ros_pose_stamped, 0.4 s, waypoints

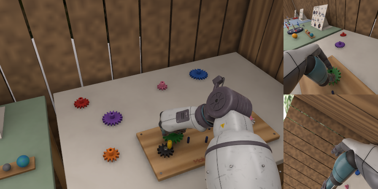R 623 -74 348, 30 95 10, 95 -30 6, 119, tips 21 -14 152, 30 130 154, 6 130 155. L 552 322 69, 39 -7 -92, -18 -98 0, 4, tips 22 -41 153, 24 -75 155, 9 -56 78. Camera 8 508 667, 78 -12 -62, -17 -98 -2
right_pose: {position: {x: 0.6228, y: -0.0744, z: 0.3478}, orientation: {x: -0.529, y: -0.414, z: -0.611, w: 0.420}}
right_gripper: {position: 0.1190}
right_thumb: {thumb_x: 0.0214, thumb_y: -0.0135, thumb_z: 0.1519}
right_index: {index_x: 0.0299, index_y: 0.1296, index_z: 0.1536}
right_middle: {middle_x: 0.0058, middle_y: 0.1303, middle_z: 0.1545}
left_pose: {position: {x: 0.5517, y: 0.3221, z: 0.0687}, orientation: {x: 0.975, y: -0.087, z: 0.202, w: 0.020}}
left_gripper: {position: 0.0036}
left_thumb: {thumb_x: 0.0217, thumb_y: -0.0414, thumb_z: 0.1530}
left_index: {index_x: 0.0236, index_y: -0.0752, index_z: 0.1552}
left_middle: {middle_x: 0.0089, middle_y: -0.0556, middle_z: 0.0783}

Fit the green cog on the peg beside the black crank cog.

right_pose: {position: {x: 0.6227, y: -0.0744, z: 0.3477}, orientation: {x: -0.529, y: -0.414, z: -0.611, w: 0.420}}
right_thumb: {thumb_x: 0.0213, thumb_y: -0.0134, thumb_z: 0.1520}
right_index: {index_x: 0.0300, index_y: 0.1295, index_z: 0.1536}
right_middle: {middle_x: 0.0057, middle_y: 0.1302, middle_z: 0.1545}
left_pose: {position: {x: 0.5517, y: 0.3218, z: 0.0586}, orientation: {x: 0.975, y: -0.087, z: 0.203, w: 0.020}}
left_gripper: {position: 0.0000}
left_thumb: {thumb_x: 0.0230, thumb_y: -0.0510, thumb_z: 0.1502}
left_index: {index_x: 0.0249, index_y: -0.0653, index_z: 0.1518}
left_middle: {middle_x: 0.0089, middle_y: -0.0556, middle_z: 0.0782}
